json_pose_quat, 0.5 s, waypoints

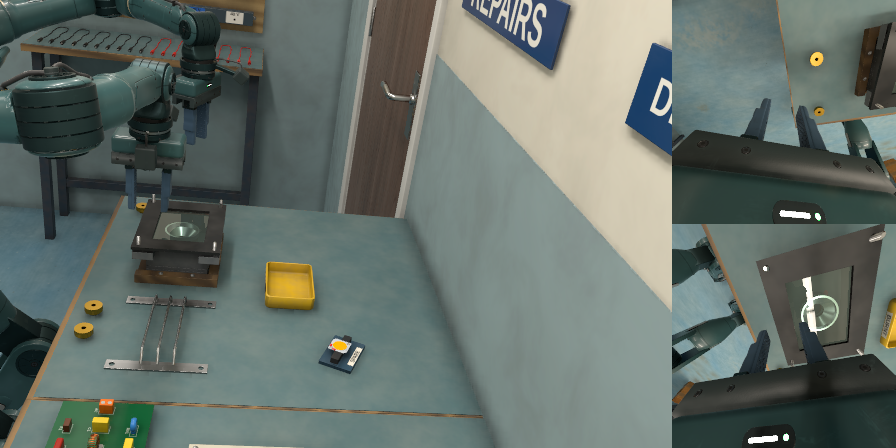R 405 -76 108, -1 0 -100, 99 -11 -1, 42. L 484 167 141, 0 -1 -100, -49 -87 1, 36. Base. Camera 456 -1119 623, 23 86 -45, 97 -19 13
{"right": {"position": [0.405, -0.076, 0.108], "rotation": [0.003, -0.746, -0.666, 0.005], "gripper": 0.042}, "left": {"position": [0.484, 0.167, 0.141], "rotation": [0.005, 0.968, -0.252, 0.002], "gripper": 0.036}, "base": [0.000, 0.000, 0.000]}

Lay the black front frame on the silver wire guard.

{"right": {"position": [0.405, -0.077, 0.080], "rotation": [0.002, -0.745, -0.667, 0.004]}}
